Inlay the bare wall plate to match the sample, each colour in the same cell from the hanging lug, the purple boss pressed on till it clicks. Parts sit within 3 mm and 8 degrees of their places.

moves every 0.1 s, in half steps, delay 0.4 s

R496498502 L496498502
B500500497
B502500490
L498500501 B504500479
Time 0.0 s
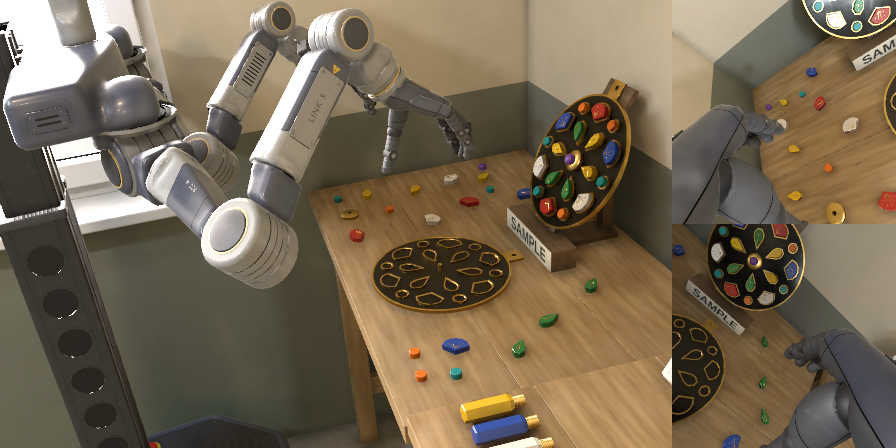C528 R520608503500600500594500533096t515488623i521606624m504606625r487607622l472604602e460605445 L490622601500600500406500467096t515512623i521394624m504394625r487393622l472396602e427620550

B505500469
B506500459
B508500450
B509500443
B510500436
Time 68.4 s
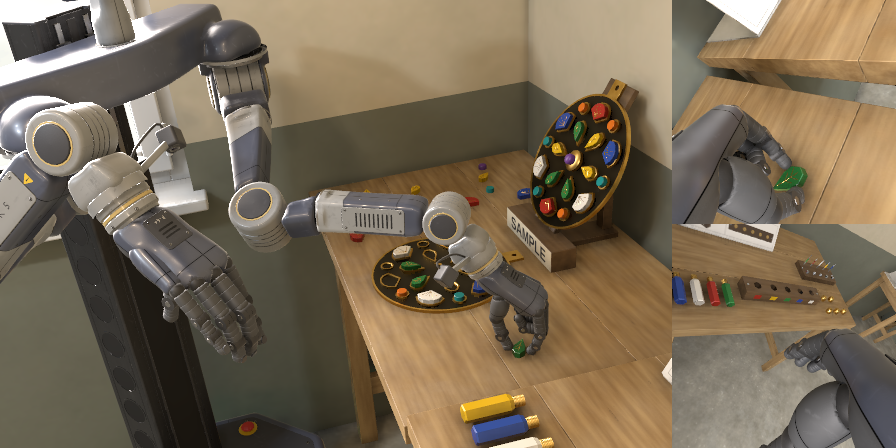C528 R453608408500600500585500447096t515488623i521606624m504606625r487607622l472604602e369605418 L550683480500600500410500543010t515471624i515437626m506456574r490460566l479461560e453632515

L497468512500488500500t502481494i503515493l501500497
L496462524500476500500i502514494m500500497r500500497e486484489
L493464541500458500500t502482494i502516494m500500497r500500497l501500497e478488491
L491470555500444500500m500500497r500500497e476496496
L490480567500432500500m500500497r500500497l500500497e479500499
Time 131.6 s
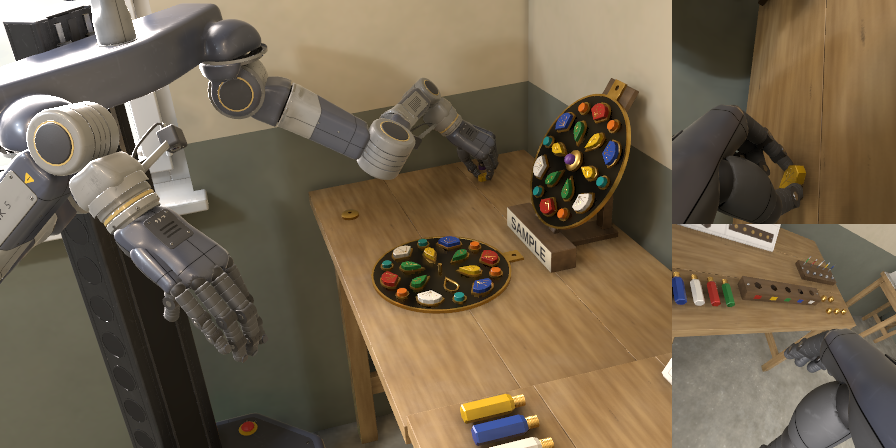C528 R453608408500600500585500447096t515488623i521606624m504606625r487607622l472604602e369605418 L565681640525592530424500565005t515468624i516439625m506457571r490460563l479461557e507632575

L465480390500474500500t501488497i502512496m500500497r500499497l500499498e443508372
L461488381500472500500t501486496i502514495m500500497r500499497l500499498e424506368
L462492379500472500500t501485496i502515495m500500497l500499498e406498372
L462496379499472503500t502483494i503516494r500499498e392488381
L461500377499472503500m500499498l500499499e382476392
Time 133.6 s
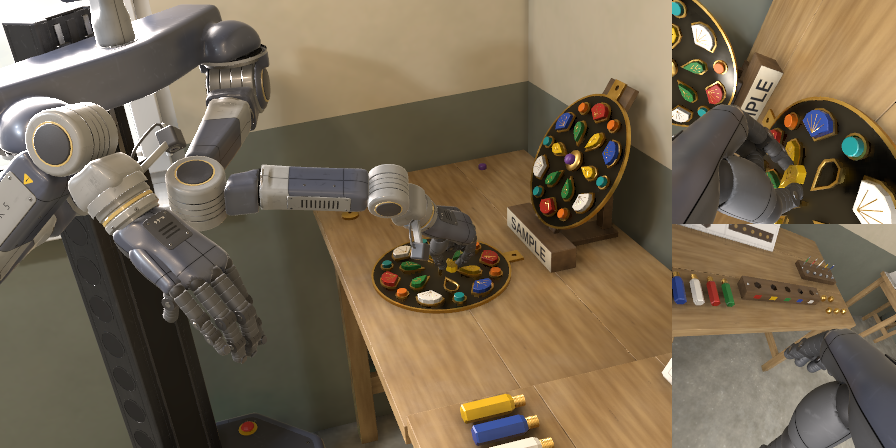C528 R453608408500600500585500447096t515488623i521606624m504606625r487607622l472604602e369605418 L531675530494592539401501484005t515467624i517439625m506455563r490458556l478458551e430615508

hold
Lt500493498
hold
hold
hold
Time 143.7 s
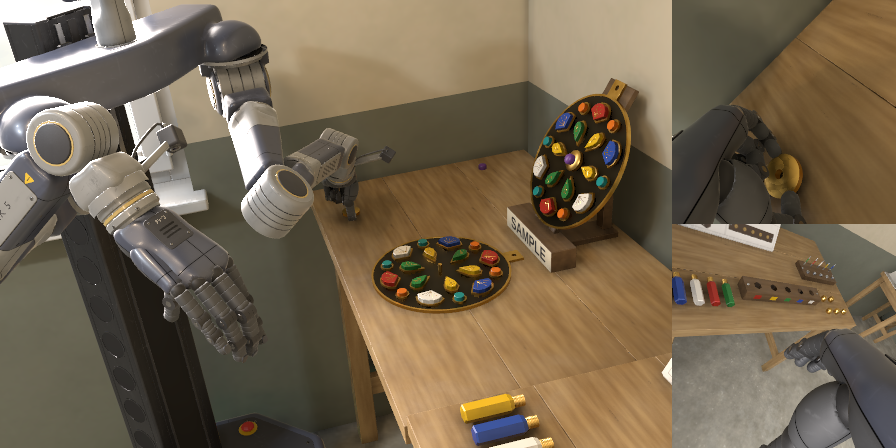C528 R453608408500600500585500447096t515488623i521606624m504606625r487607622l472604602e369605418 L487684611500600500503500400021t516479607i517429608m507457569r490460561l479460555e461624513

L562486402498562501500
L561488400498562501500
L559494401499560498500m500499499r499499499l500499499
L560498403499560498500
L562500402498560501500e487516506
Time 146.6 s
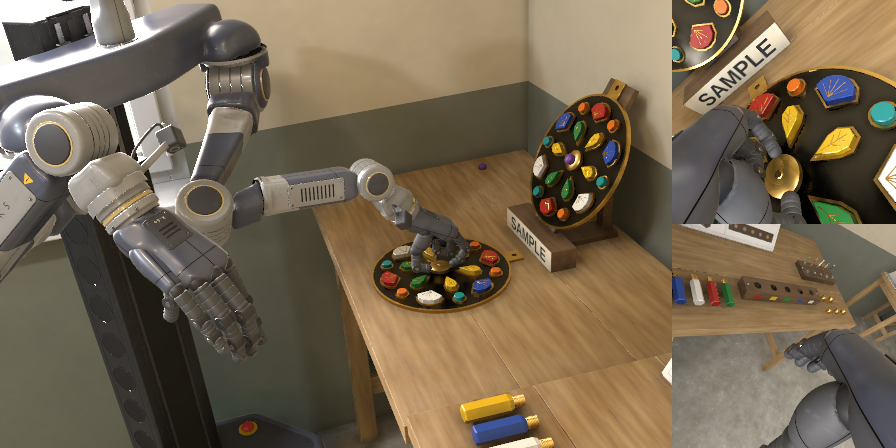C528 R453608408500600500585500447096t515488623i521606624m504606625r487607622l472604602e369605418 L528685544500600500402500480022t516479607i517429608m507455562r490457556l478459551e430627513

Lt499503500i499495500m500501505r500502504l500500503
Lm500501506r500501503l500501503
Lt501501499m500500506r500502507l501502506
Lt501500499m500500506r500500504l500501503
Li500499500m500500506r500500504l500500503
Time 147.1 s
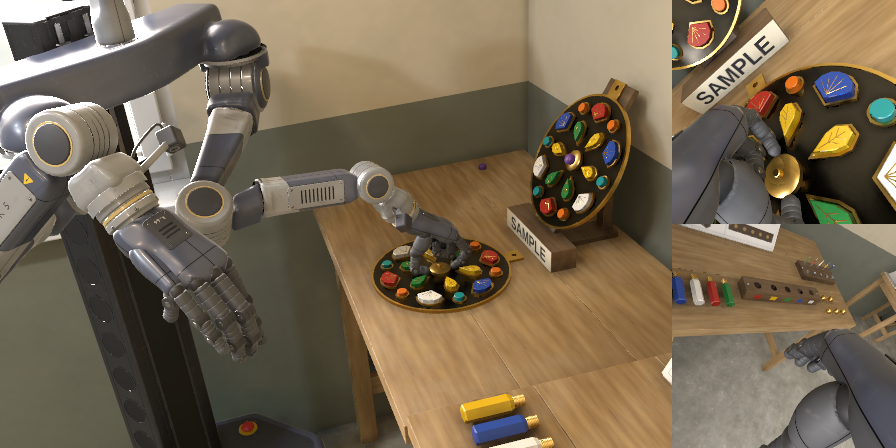C528 R453608408500600500585500447096t515488623i521606624m504606625r487607622l472604602e369605418 L528686544500600500402500480027t515483607i517426608m507455562r490457556l478459551e430628513

L501498502r500500502l500500502
L501486502r500500502
L500474504500498500500t500496500i500504500r500501503l501501502
L505466520500494500500t500495500i500505500
L511466537500490500500i501505500
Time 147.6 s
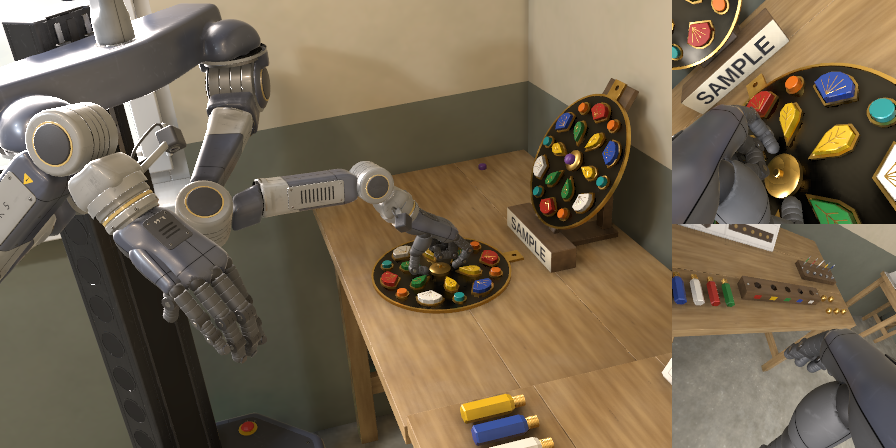C528 R453608408500600500585500447096t515488623i521606624m504606625r487607622l472604602e369605418 L527686544500600500402500480029t516483607i516423608m507456572r490459563l478460557e430628513

L521474563500482500500t501497500i501505500e552490488
L529482584500476500500e572494492
L535490601500472500500t500498500e587504501
L537496611500468500500e596508510
L536500613500466500500t500499500e600508519
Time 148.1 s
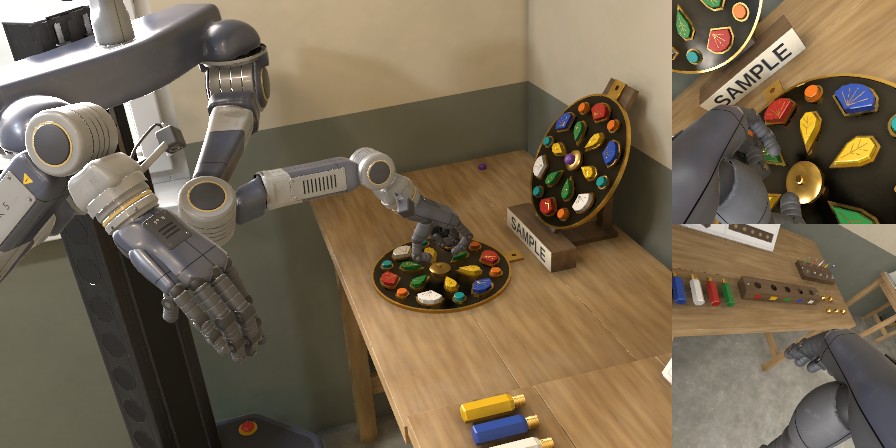C528 R453608408500600500585500447096t515488623i521606624m504606625r487607622l472604602e369605418 L529679550500600500403500474022t516479607i517427608m507456574r490460566l479461559e436624511

L536500613500466500500t500500499i500502499e601504525
L536500613500468500500t500497499i500505499m500500498r500500498l500500499e602502533
L538500613502468499500t500499500i499500500m500500501r499500500l500500501e599498541
L538500613502466499500r499500500e595496550
L538498613501466497500r500500501l500500501e592492558
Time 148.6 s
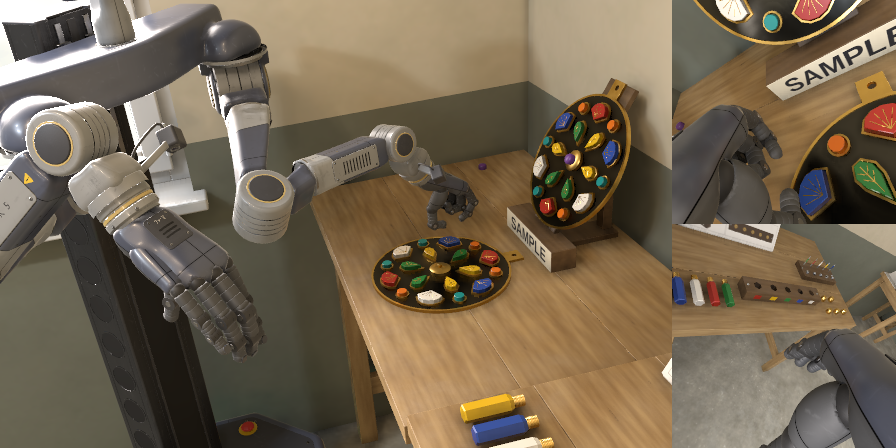C528 R453608408500600500585500447096t515488623i521606624m504606625r487607622l472604602e369605418 L538677575500600500414500450018t516477607i517430608m507456574r490460566l479461559e457625513

L538498613501466497500i500499500
L538500613500466500500
L538500613500468500500
L538500613501468497500e567488585
L538500613501466497500
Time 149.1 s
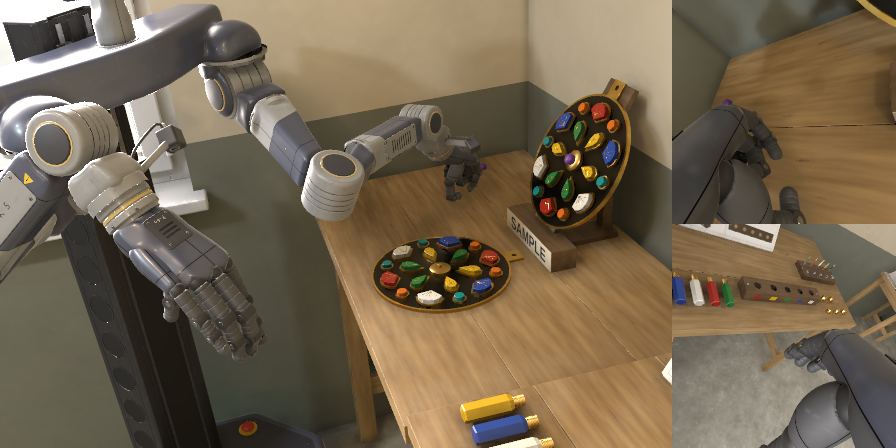C528 R453608408500600500585500447096t515488623i521606624m504606625r487607622l472604602e369605418 L549677606500600500434500425017t517475606i517431608m507456575r490460566l479461560e485624526

L536500609502468499500
L533504597502470499500
L528510582501474497500
L519514559501482497500
L513516536502490499500
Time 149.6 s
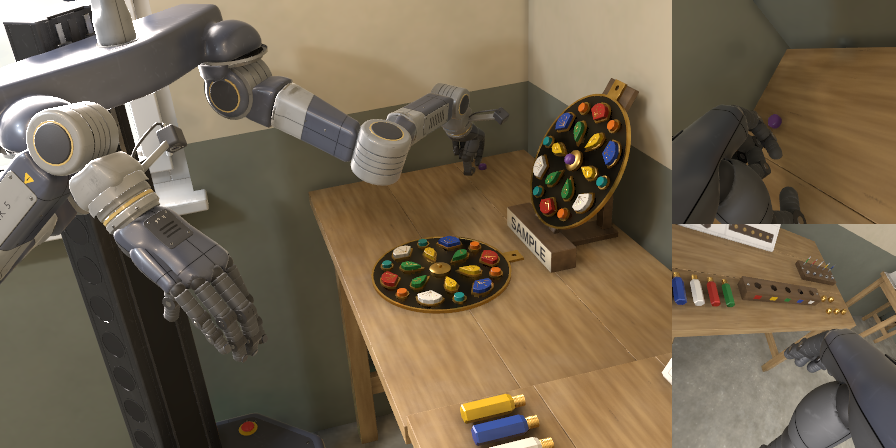C528 R453608408500600500585500447096t515488623i521606624m504606625r487607622l472604602e369605418 L560677637500600499461499408017t517475606i517431608m507456575r490460566l478461560e506622549

L505510515
L500502504500498500500e502494504
hold
hold
hold
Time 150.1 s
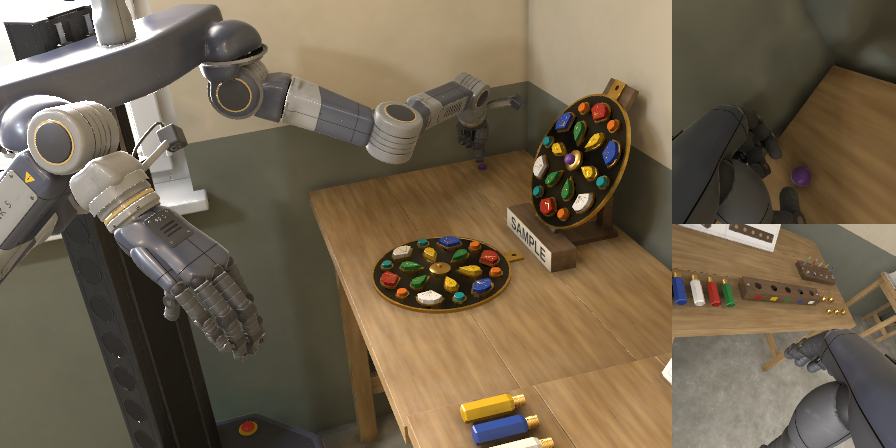C528 R453608409500600500585500447096t515488623i521606624m504606625r487607622l472604602e369605418 L567680657500600500480500402017t517475606i517431608m507456575r490460566l478461560e512623571

hold
L499500498
hold
L499498498
hold
hold
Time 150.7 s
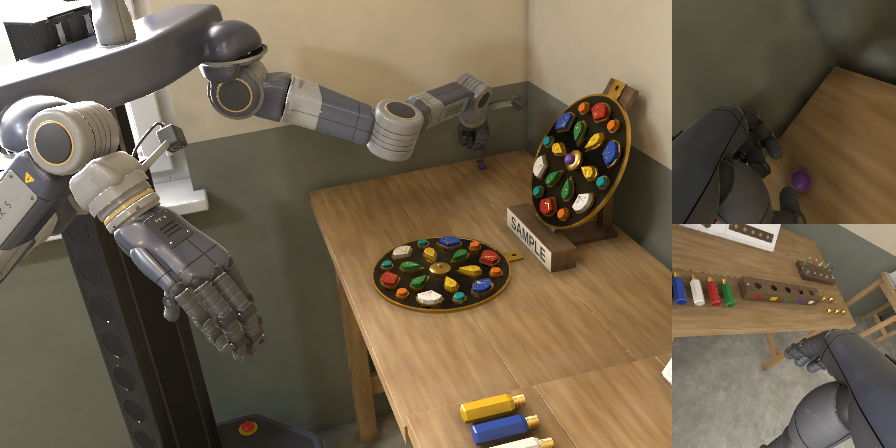C528 R453608408500600500585500447096t515488623i521606624m504606625r487607622l472604602e369605418 L567681658500600500481500402017t517475606i517431608m507456575r490460566l478461560e512622571

hold
L497514499
L497530499
L498530501
L498518501t501496500i501504500
L498508501t501495500i501505500
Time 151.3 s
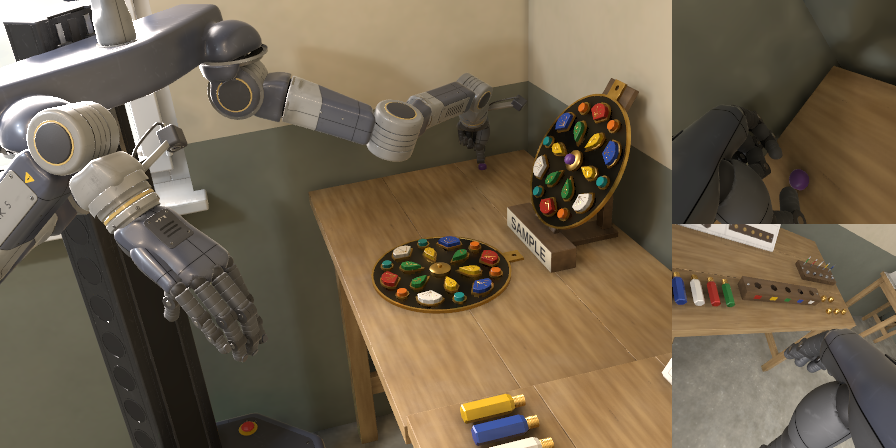C528 R453608408500600500585500447096t515488623i521606624m504606625r487607622l472604602e369605418 L567681657500600500481500402017t517475606i517431608m507456575r490460566l478461560e512622571

L498504501
Li500505500
Li500505500
Lt500499500i500505500
Lt500498500i501505500
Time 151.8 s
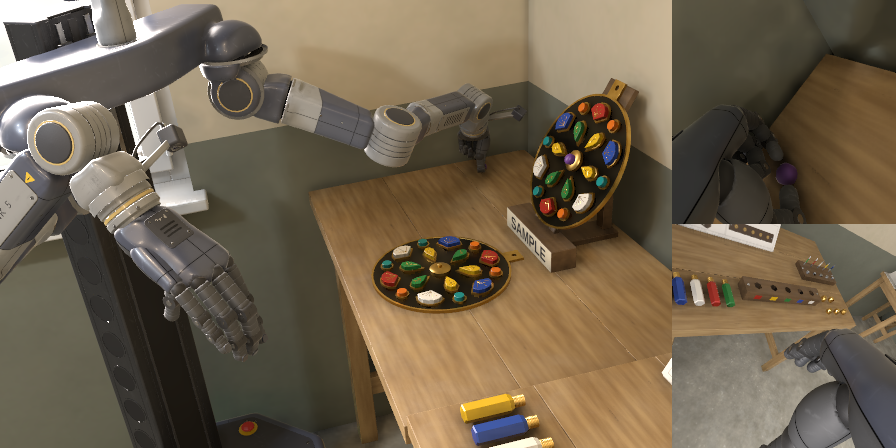C528 R453608408500600500585500447096t515488623i521606624m504606625r487607622l472604602e369605418 L567687657500600500481500402012t517472607i518434608m507456575r490460566l478461560e511625572

Lt500499499i500502499m500500499
L497500499t500497498i500503498m500500498r500500498l501500498
L497498499t500496498i501505498m500500497r500500497
L498490501t500496498m500500497l501500498
L497478499i501506498m500500497r500500497l500499498
L492468484t500495498i501507497m500500497
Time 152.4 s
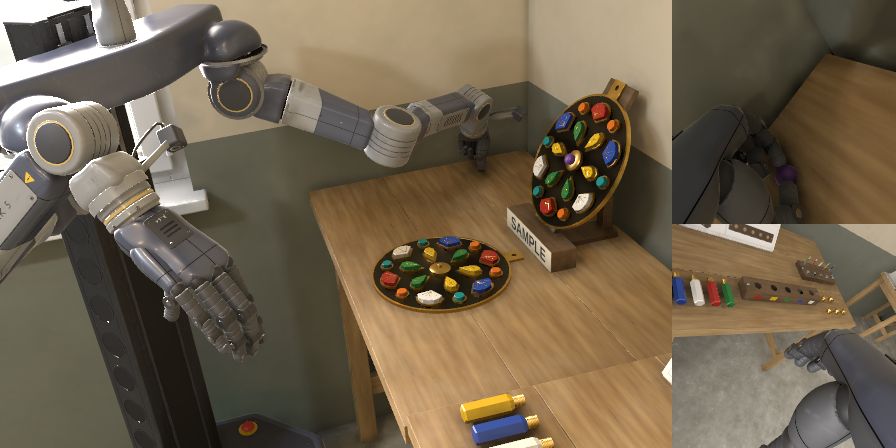C528 R453608408500600500585500447096t515488623i521606624m504606625r487607622l472604602e369605418 L567687657500600500481500402007t518470607i518440608m507456575r490460566l478461560e511625573

L487464464i501507496r500499498l500499498
L478466440t500494497i501508495m500500498r500499498l500499498e489490430
L468470420m500500497r500499497l500500498e478494413
L462476403l500499498e464500402
L458482394t500493496i502509495m500500497r500499497l500499498e454504403
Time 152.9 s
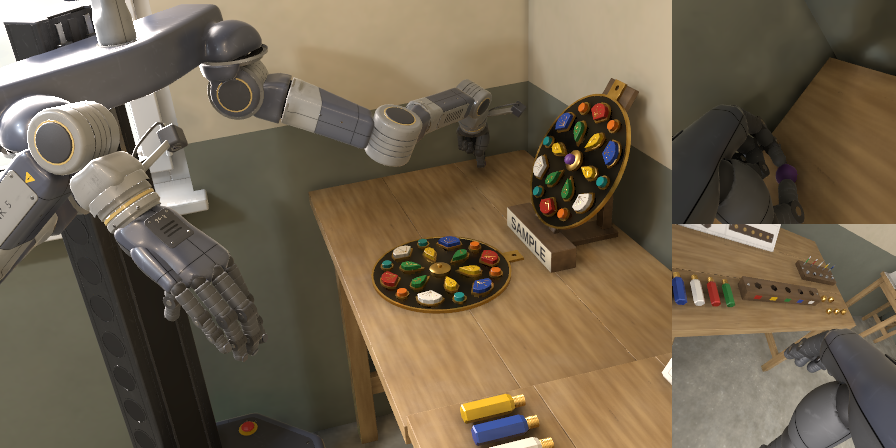C528 R453608409500600500585500447096t515488623i521606624m504606625r487607622l472604602e369605418 L566683656500600500481500402006t518469606i518439609m507456570r490460562l479460557e511624570

L458486389t500492496i502510495m500500497l500499498e442508406
L458492389t500491495i502511494r500499498l500499498e434510412
L459496391t500490495m500499498r499499498e428508419
L459500391i503512494e421510427
L458500389t501489495i503513493e416508436
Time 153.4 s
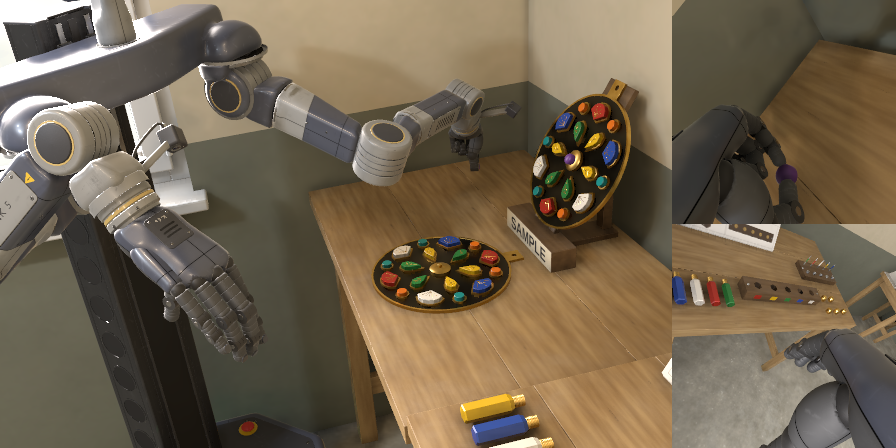C528 R453608408500600500585500447096t515488623i521606624m504606625r487607622l472604602e369605418 L558675633500600500481500402006t518469607i518439608m507456566r490458559l478459554e503623546

L459500391t501488494e415504443
L459500391i501513492e414502450
L459502391e414502459
L459502391e416500467
L459500391e418496473
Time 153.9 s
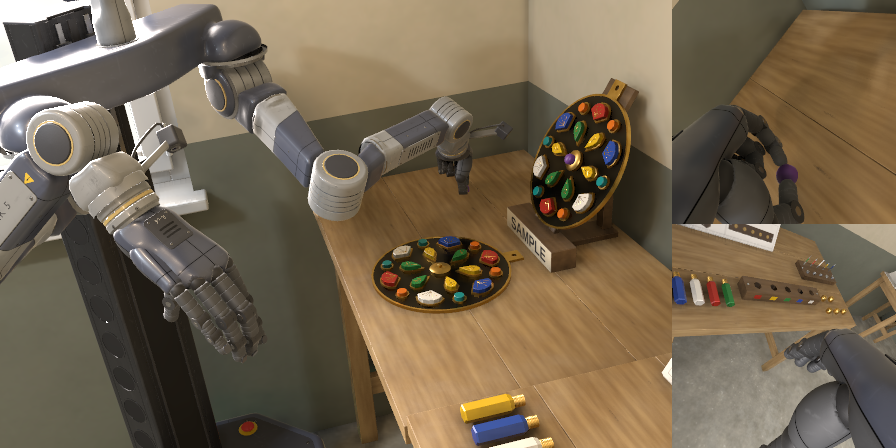C528 R453608408500600500585500447096t515488623i521606624m504606625r487607622l472604602e369605418 L547674602500600500481500402007t518469607i520439609m507455563r489457556l478458552e482626524

L461500390e423494479
L462502392e431492484
L465506404e445494491
L471510421e458496496
L480516443e473500499
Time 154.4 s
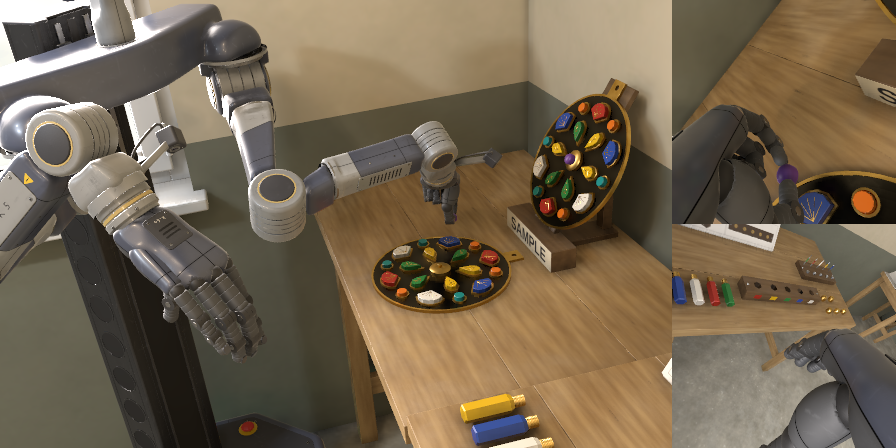C528 R453608408500600500585500447096t515488623i521606624m504606625r487607622l472604602e369605418 L536674571500600500481500402007t518469607i520439609m507455563r489457556l478458552e458626513

L487518464t501491496i500510494m500500499l500500499e485502501
L494518483t501495497i500507496r500499499
L498518496i500507496
L499512503
hold
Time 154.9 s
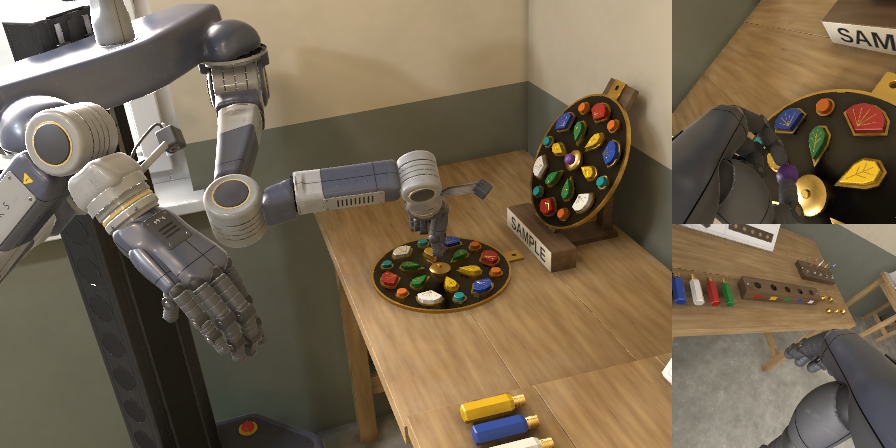C528 R453608408500600500585500447096t515488623i521606624m504606625r487607622l472604602e369605418 L527677546500600500481501402007t518469607i520439609m507455563r489457556l478458552e443626511

hold
hold
hold
hold
L500500504
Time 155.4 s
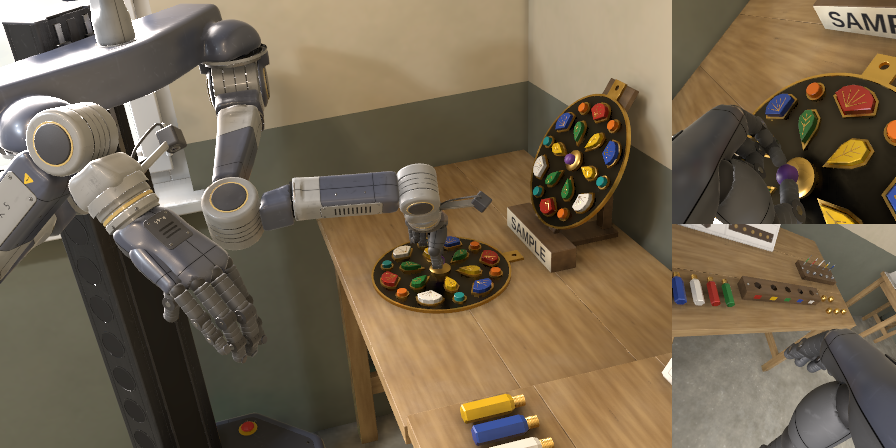C528 R453608408500600500585500447096t515488623i521606624m504606625r487607622l472604602e369605418 L527680544500600500481500402007t519469607i518439608m507455562r490456556l478458551e442627512

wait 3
L499500503
L499502503
L501506502
L501510502
hold
hold
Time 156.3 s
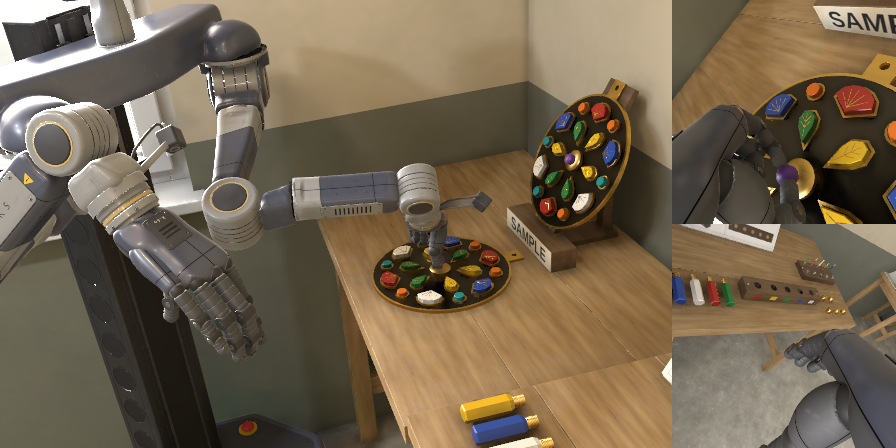C528 R453608408500600500585500447096t515488623i521606624m504606625r487607622l472604602e369605418 L527680545500600500481500402007t519469607i518439608m507455562r490456556l478458551e443627512

hold
L499504503t499492496i502509495
L499512503t499491496i502510494
L499518503i502511494
L499524503t499489495i502513493
Lt500487495i503515493
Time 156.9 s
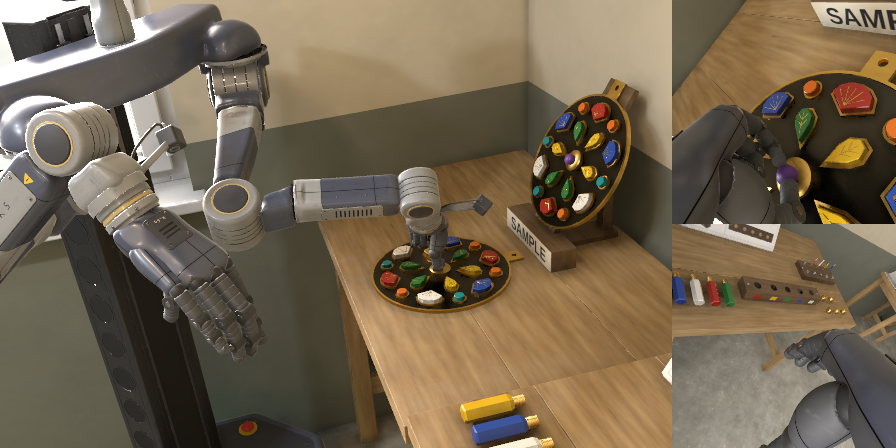C528 R453608408500600500585500447096t515488623i521606624m504606625r487607622l472604602e369605418 L527682545500600500481500402007t519469607i518439608m507455562r490456556l478458551e443628512

Lt501485493i503516492
L499510503t501483492i503518491
L500500504t501482492i500519489
L500492504t501480490i500521487
L494486505e497490495
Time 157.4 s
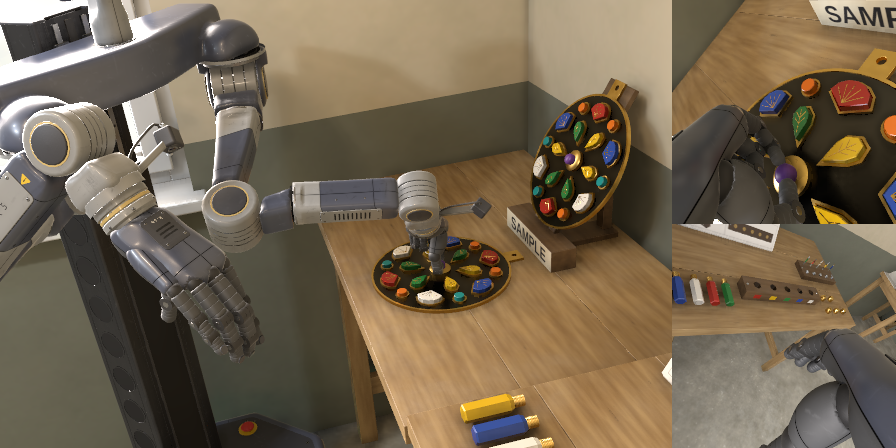C528 R452608408500600500585500447096t515488623i521606624m504606625r487607622l472604602e369605418 L527683544501600500481500402007t519469606i520439608m507455562r490456556l478458551e443629513

L494486505i504522485e497490495
Lt503480487i504521484
hold
hold
L495492504t502484491i503516489
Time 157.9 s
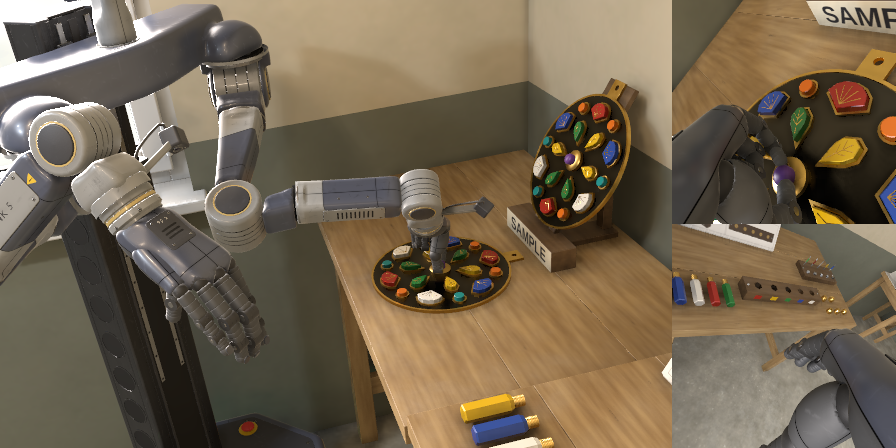C528 R453608408500600500585500447096t515488623i521606624m504606625r487607622l472604602e369605418 L527683544500600500481500402006t517468607i519439610m507455562r490456556l478458551e443628512

L495496504t500494497i501506497
Lt500501500i501499500
Lt500503500i501498500
Lt499504500i500496500
L501498502t499500500i500499500
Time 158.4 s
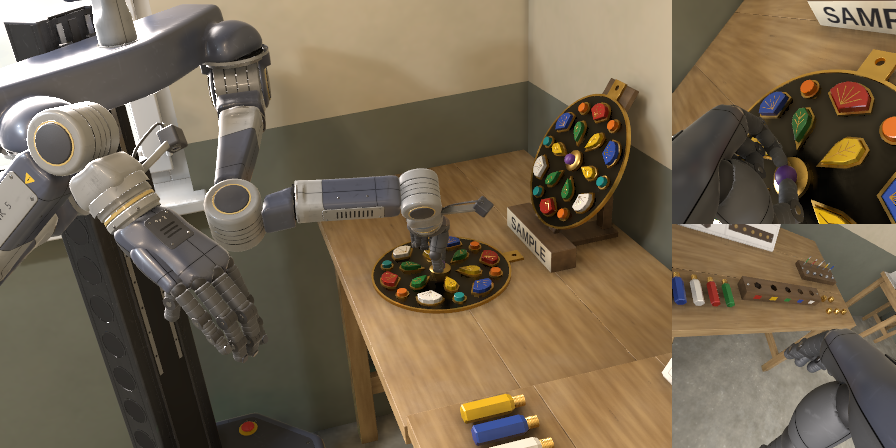C528 R453608408500600500585500447096t515488623i521606624m504606625r487607622l472604602e369605418 L527683544500600500481500402006t518468607i518440610m507455562r490456556l478458551e443628512

L501486502t499505500i499493499m500501504r500502503l501502503
L498472505t499504499i499496498m500502507r500501503l500501503
L493464519t499511500i498488498m500501508r500502507l500501503
L489462536t498510501i498490499m500501507r500501503l501501506
L485456556t499507500m499500505r501503504e495486494
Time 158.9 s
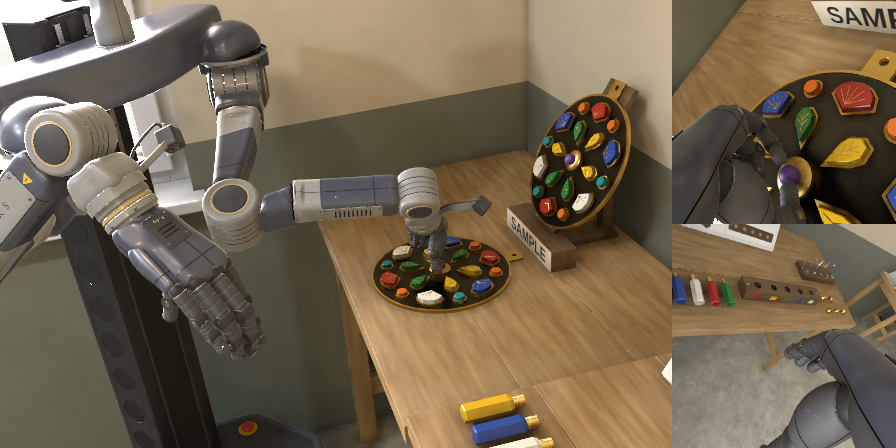C528 R453608408500600500585500447096t515488623i521606624m504606625r487607622l472604602e369605418 L527682545500600500481500402011t518471607i519437610m507455562r490456556l478458551e443628512

L482448573r500502503e501482493
L479442581r500501503e507482492
L479442577t500500499l500500501e512482492
L482454560m500500501r500499502
L488470541
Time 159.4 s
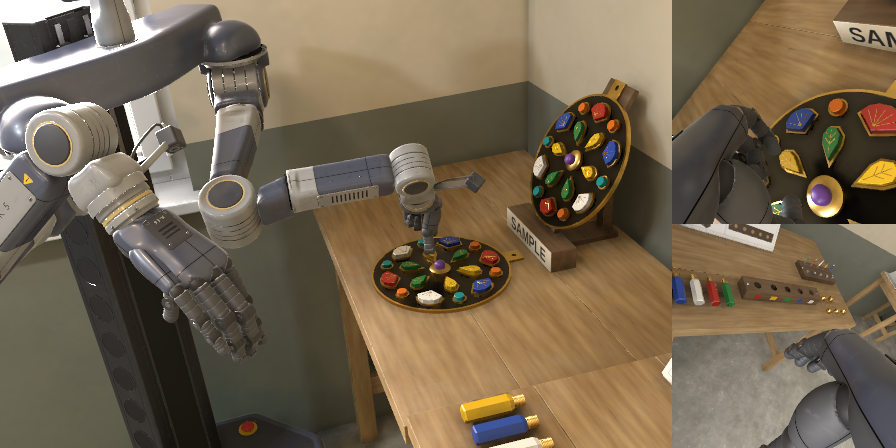C528 R453608408500600500585500447096t515488623i521606624m504606625r487607622l472604602e369605418 L525672552500600500481500402027t516483608i516424608m507457572r490459562l478460557e442625511

L495484522
L497496508
hold
hold
hold
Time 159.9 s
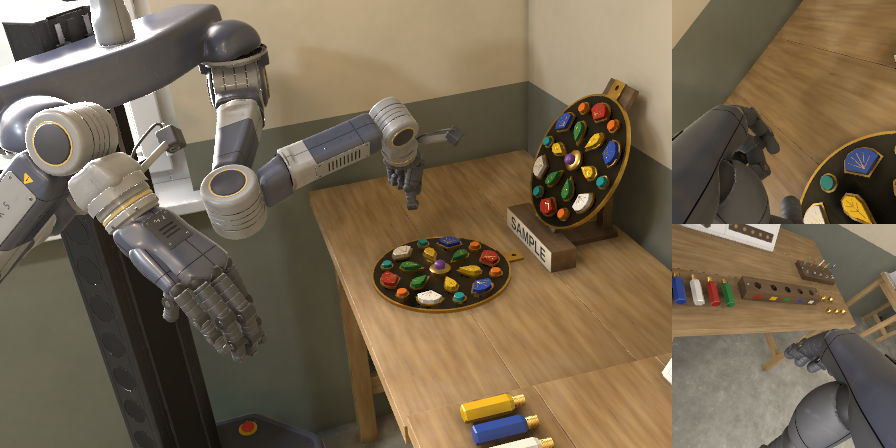C528 R453608408500600500585500447096t515488623i521606624m504606625r487607622l472604602e369605418 L520659569500600500481500402028t516483606i516423608m506457574r490460566l478460559e445620509

hold
hold
hold
hold
hold
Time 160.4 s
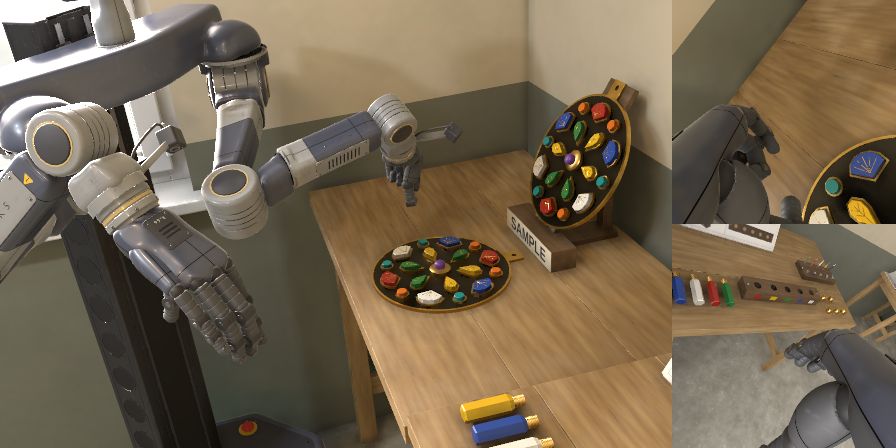C528 R453608408500600500585500447096t515488623i521606624m504606625r487607622l472604602e369605418 L520658570500600500481500402028t516483606i516423608m506457574r490460566l478460559e445620509

hold
hold
hold
hold
hold
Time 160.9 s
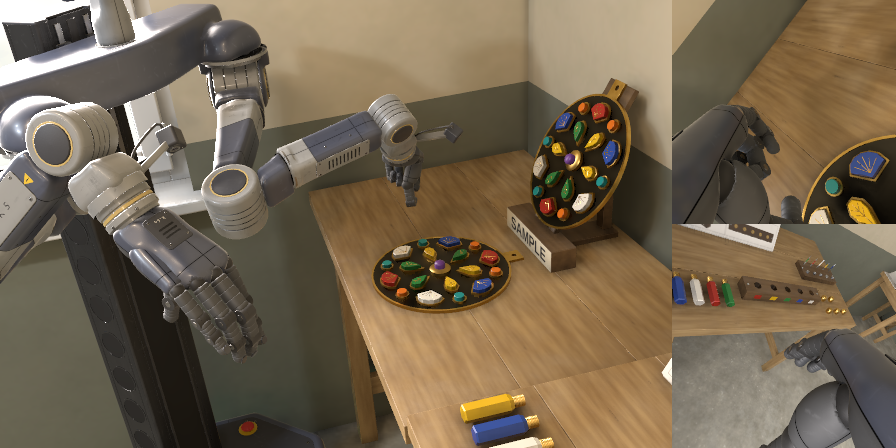C528 R453608408500600500585500447096t515488623i521606624m504606625r487607622l472604602e369605418 L520658570500600500481500402028t516483606i516423608m506457574r490460566l478460559e445620509

done
